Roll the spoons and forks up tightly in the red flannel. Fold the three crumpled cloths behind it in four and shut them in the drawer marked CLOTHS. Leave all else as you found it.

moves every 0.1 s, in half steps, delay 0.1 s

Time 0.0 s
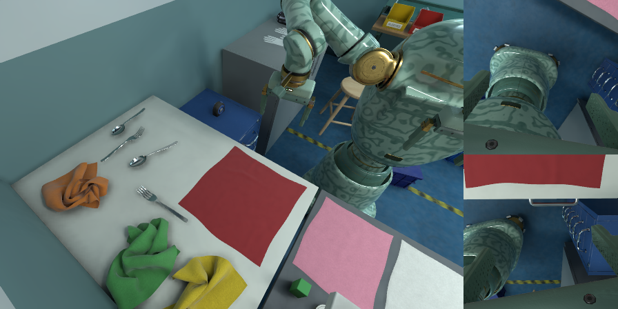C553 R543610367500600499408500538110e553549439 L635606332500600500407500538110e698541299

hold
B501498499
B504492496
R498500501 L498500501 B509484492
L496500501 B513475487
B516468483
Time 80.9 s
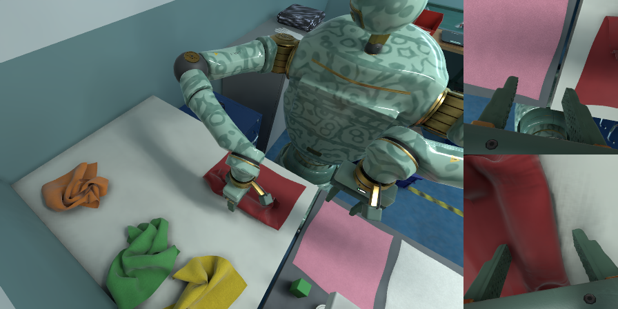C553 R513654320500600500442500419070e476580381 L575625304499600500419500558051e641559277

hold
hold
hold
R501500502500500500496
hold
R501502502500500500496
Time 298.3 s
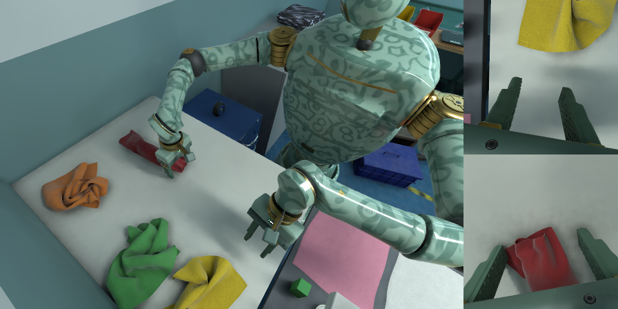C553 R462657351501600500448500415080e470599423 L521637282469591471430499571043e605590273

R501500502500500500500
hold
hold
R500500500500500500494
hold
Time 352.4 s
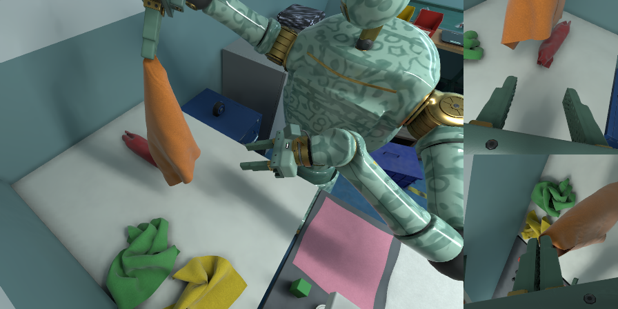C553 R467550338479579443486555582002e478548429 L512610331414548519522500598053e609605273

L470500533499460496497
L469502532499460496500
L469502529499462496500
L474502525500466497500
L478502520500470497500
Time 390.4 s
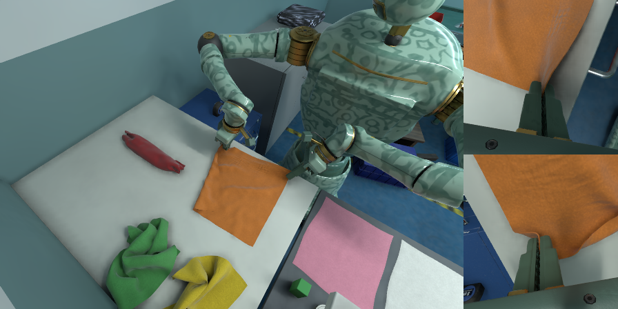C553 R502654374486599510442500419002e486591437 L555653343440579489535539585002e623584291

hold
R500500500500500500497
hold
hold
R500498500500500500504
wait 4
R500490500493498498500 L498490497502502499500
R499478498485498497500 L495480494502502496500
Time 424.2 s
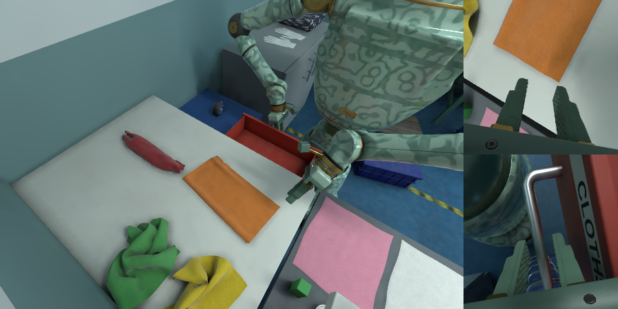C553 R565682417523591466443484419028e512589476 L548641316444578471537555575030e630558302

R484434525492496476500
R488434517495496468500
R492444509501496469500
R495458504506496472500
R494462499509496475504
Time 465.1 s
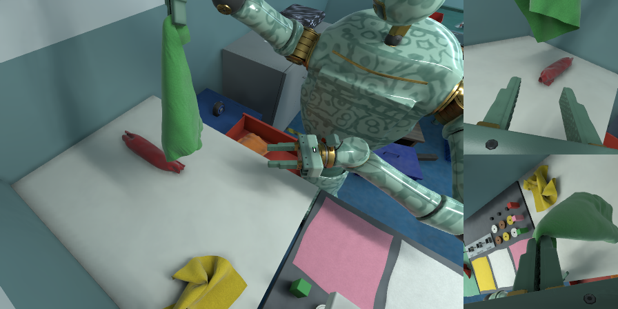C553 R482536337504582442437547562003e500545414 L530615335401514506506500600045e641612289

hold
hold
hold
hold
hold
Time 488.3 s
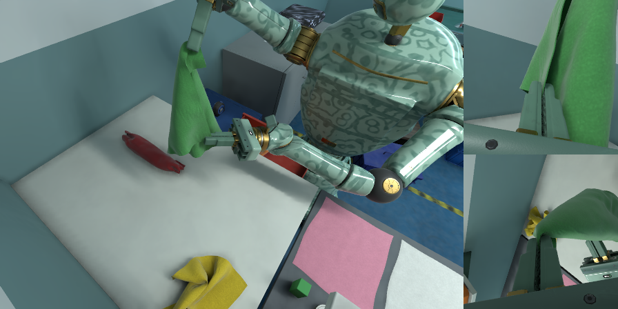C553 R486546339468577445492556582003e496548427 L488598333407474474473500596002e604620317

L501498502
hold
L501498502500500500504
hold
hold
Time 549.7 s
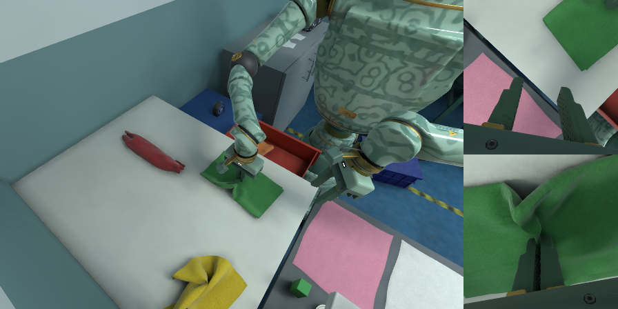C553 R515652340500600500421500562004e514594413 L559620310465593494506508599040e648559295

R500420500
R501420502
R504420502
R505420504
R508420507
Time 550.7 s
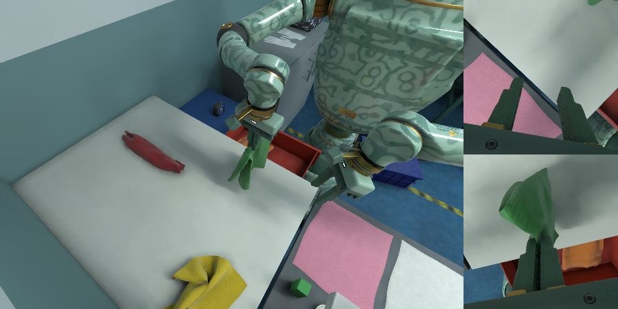C553 R522614344500600500420500560004e504574413 L559620310465593494506508599040e648559295

R567488541502496499500
R567492541502496499500
R571494539
R574496536e502498493
R575498531
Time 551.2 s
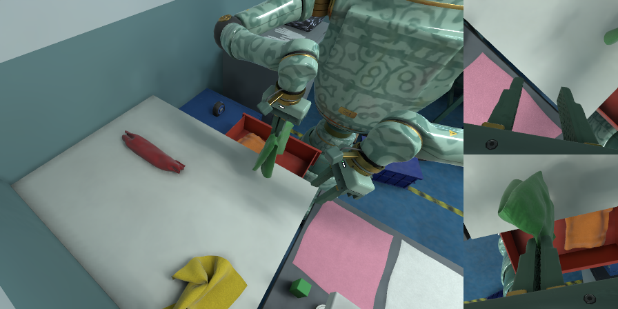C553 R540612354500600500419500558004e501570415 L559620310465593494506508599040e648559295

R575500528
R575502525
R577502524
R577502521e521502461
R575504518
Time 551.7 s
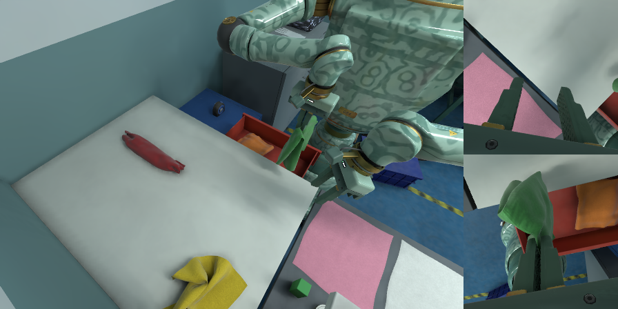C553 R560612361500600500419500558004e504569409 L559620310465593494506509599040e648559295

R565512515
R551518511
R539518508
R528514506
R515508503
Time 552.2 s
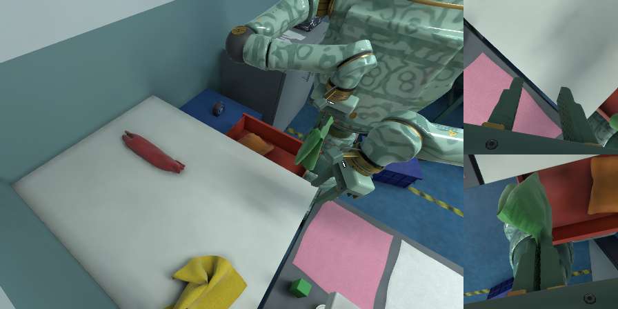C553 R574616364500600501419500558004e510571400 L559620310465593494506509599040e648559295

hold
hold
R500498500498500501500
hold
hold
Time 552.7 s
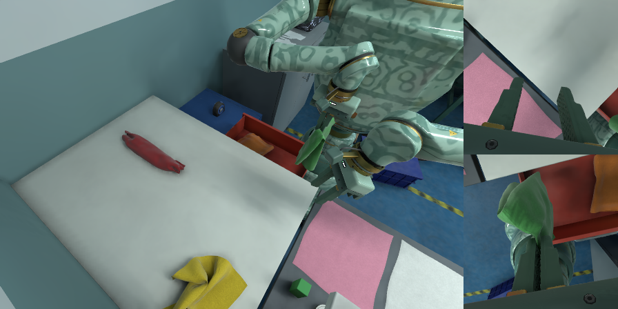C553 R575617365500600500419500558004e511572399 L559620310465593494506509599040e648559295

hold
hold
hold
hold
hold
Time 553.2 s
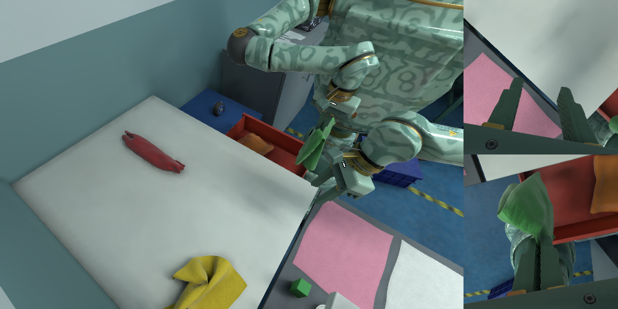C553 R575617364500600500419500558004e511572398 L559620310465593494506509599040e648559295

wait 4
R493502508
R484504515e487512523
R474510522
R470516526
R472524522
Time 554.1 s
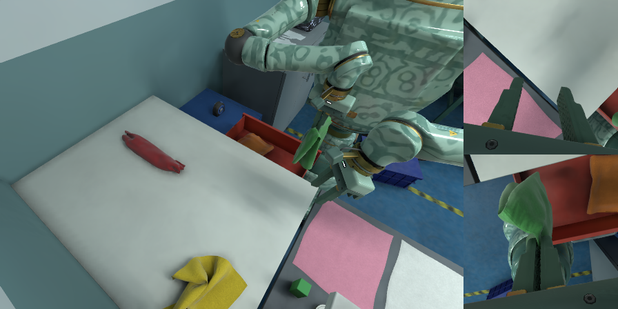C553 R572618367500600500419500558004e509574403 L559620310465593494506508599040e648559295

R478532517
R485540514
R492544509500500500500e503542530
R498546504e510546523
R503546498e515542516
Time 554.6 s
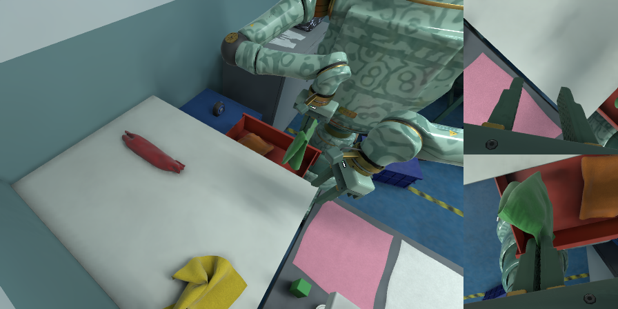C553 R566627371500600500419500558004e507582412 L559620310465593494506509599040e648559295

R509544495e517538509
R514542492
R519540488
R522536486
R522530486
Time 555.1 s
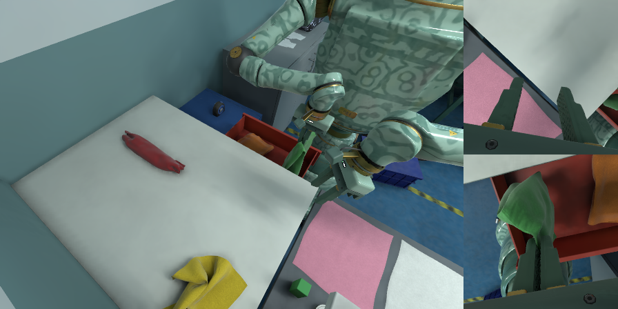C553 R569639369500600500419500558004e512591414 L559620310465593494506509599040e648559295

R520524487
R517516489
R512510493
R506504495
hold
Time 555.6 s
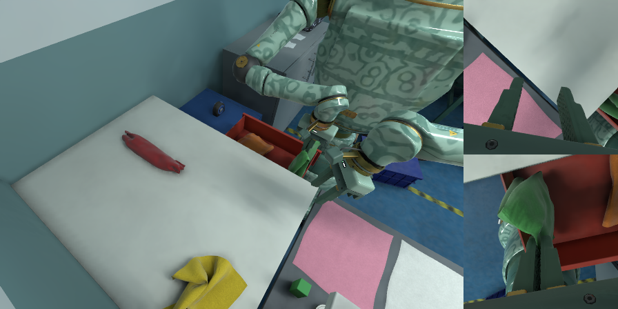C553 R574645366500600500419500558004e517596411 L559620310465593494506509599040e648559295

hold
hold
hold
hold
hold
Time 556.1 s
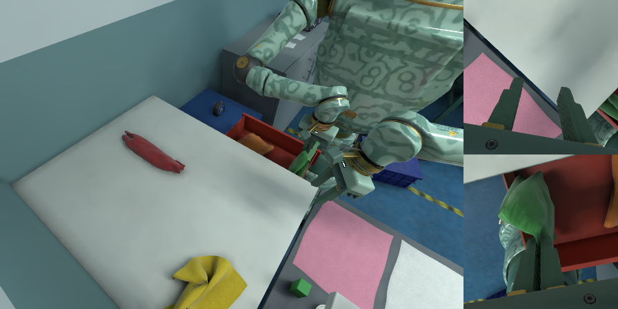C553 R574645366500600500419500558004e517596411 L559620310465593494506509599040e648559295

hold
hold
hold
hold
hold
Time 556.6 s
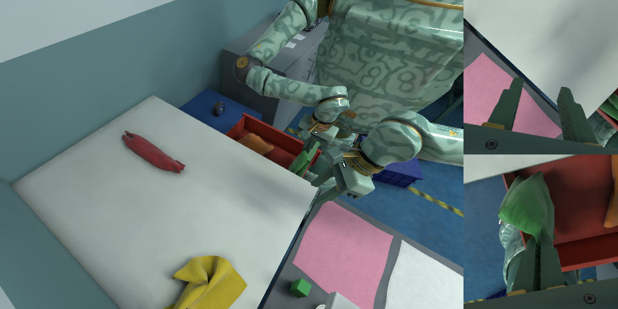C553 R574645366500600500419500558004e517596411 L559620310465593494506509599040e648559295

R500512503498498497500
R498526504494498492500
R490536510492500486500
R482540516488502481500
R476538521484500479500
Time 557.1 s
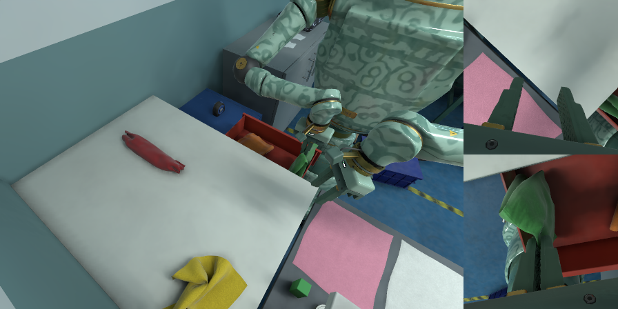C553 R573650366506600497419506558003e517600418 L559620310465593494506508599040e648559295

R473534524483500478500e488516605
R470534523483500478500
R472538522484500479500
R472538522484500479500
R473538521486500478500
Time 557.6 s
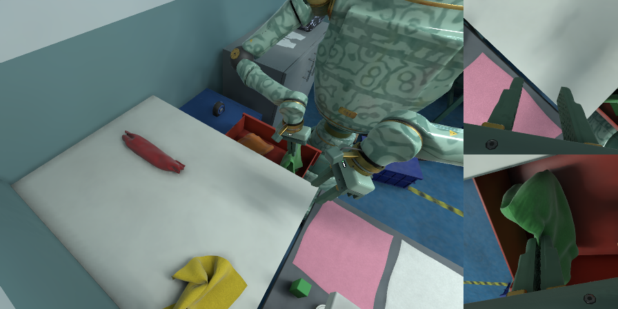C553 R565660372524595483422530555003e514603443 L559620310465593494506509599040e648559295

R473538521487500480500
R473538521485502481500
R473538521484502479500
R473538521484500479500
R473538521485500481500
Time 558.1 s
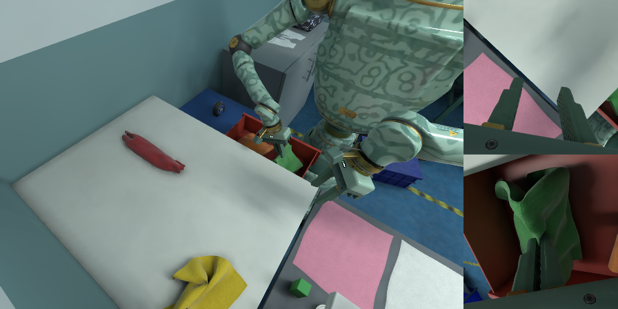C553 R558671377541586471430551550003e513600459 L559620310465593494506509599040e648559295

R472536519487500483500
R473530518489500486500
R477526516490500487500
R483520513493500491500
R489514509495500494500
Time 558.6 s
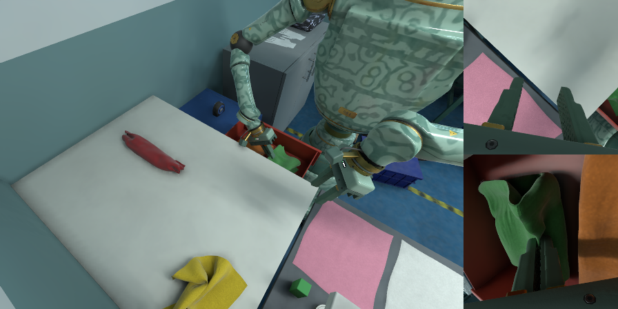C553 R551680382554575462439566544003e514600464 L559620310465593494506509599040e648559295

hold
hold
R500498500
hold
R500500500500500500510
R504500499500500500505
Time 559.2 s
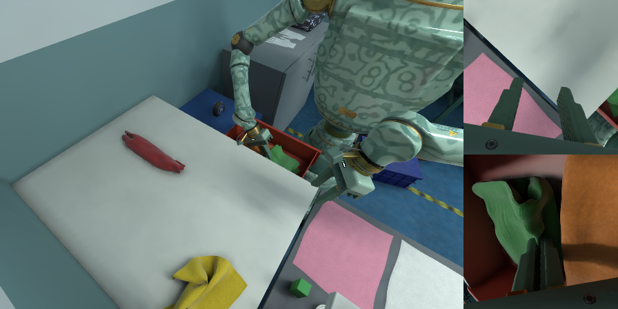C553 R549682383556573461441568542003e515600465 L559620310465593494506509599040e648559295

R506498498500500500505
R508496497
R505490496500500500513
R495478504
R483464513
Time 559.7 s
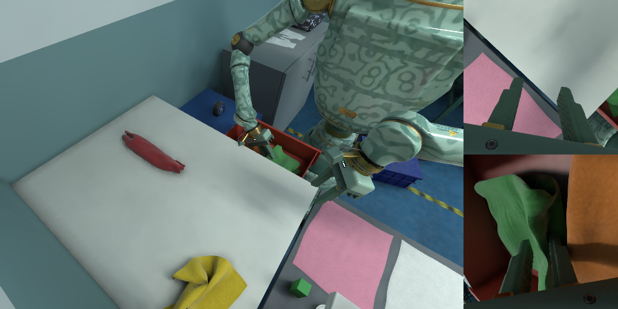C553 R550681383556573461441568543020e515600465 L559620310465593494506509599040e648559295

R475456520
R470452520
R472450519501500502500
R475450517502500503500
R477448516504500505500
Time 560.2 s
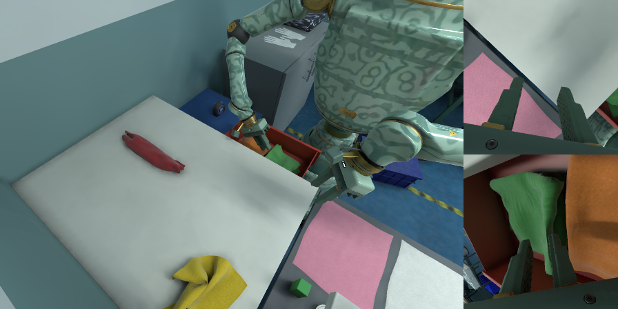C553 R544670387555574461440568543020e510591471 L559620310465593494506509599040e648559295

R477448513506500508500
R480454510506500508500
R483462508506500508500
R489470506505498506500
R492478503504498505500
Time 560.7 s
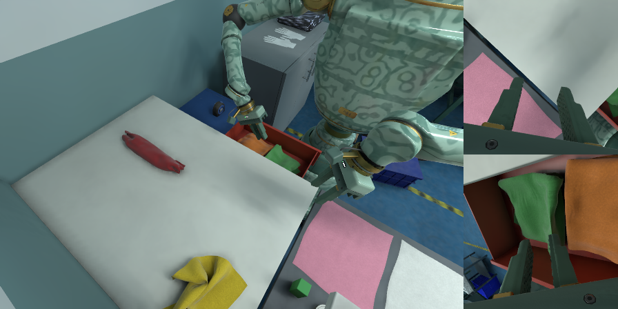C553 R538657390550579464436561546020e506580475 L559620310465593494506509599040e648559295

R496488501502500503500
hold
hold
hold
R515500493503500500495
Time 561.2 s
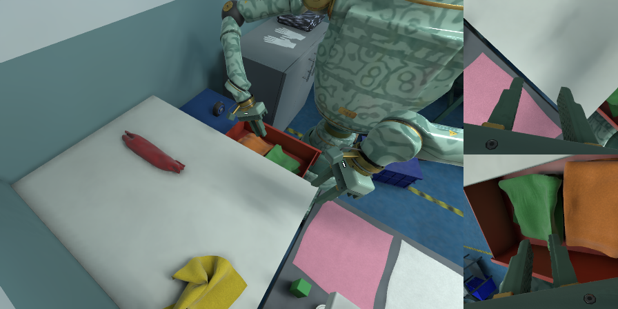C553 R537654390548581466434559547020e505578475 L559620310465593494506509599040e648559295

R531500484505500504500
R546500472509500505495
R557500466511500507500
R561504465511500507497
R563504467511498507500
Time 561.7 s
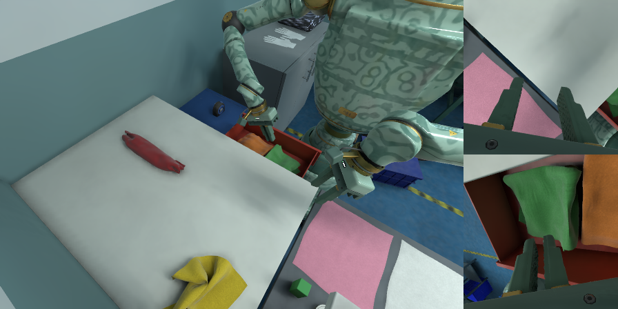C553 R547655384545585472432553551001e506585469 L559620310465593494506509599040e648559295

R563506467512498506497
R564508468512500506500
R562516469511500504500
R561524471510498503500
R558532473508498504500
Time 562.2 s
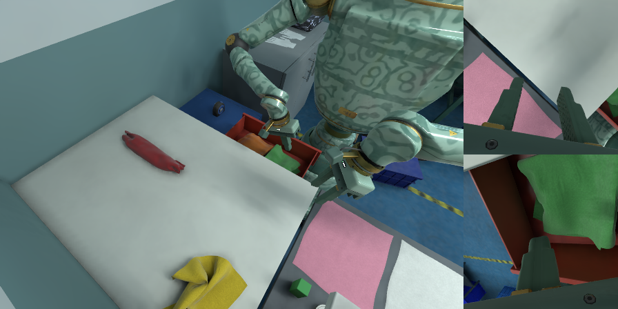C553 R564658376541589481429544555000e509597453 L559620310465593494506509599040e648559295

R554540475508500504500
R548548480508500501500
R542552485508500501500
R528552491507500499500
R518548494506498501500
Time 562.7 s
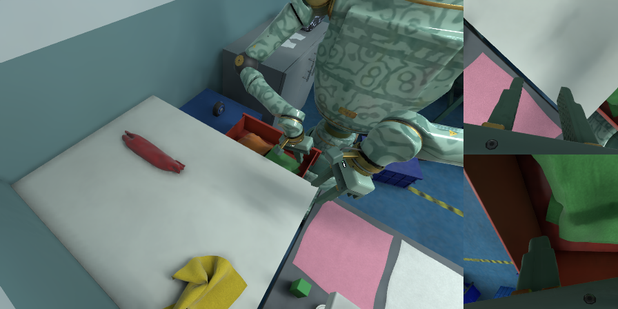C553 R577670370540591489428538558000e518608439 L559620310465593494506509599040e648559295

R510538497
R504528499502500499500
R501514502
R500504500
hold
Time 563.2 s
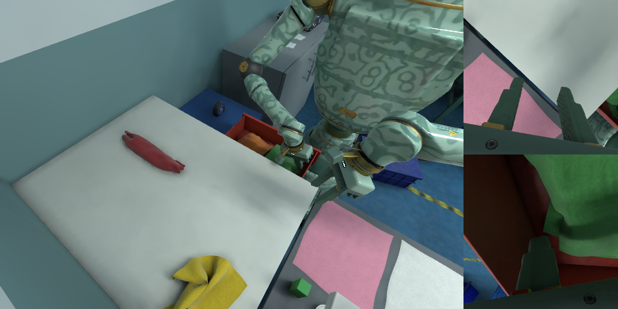C553 R579678369541591492428537559000e523611436 L559620310465593494506509599040e648559295

hold
R508508501
R514520502
R514526502
R510526503
R504528502
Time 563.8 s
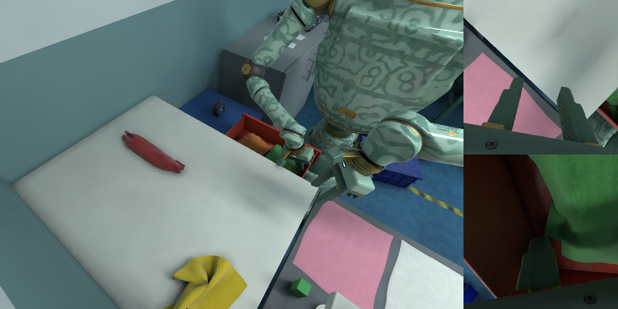C553 R581682369540591492428537559000e525613436 L559620310465593494506509599040e648559295

R503526500
R501516502
R500508503
hold
hold
R504506512
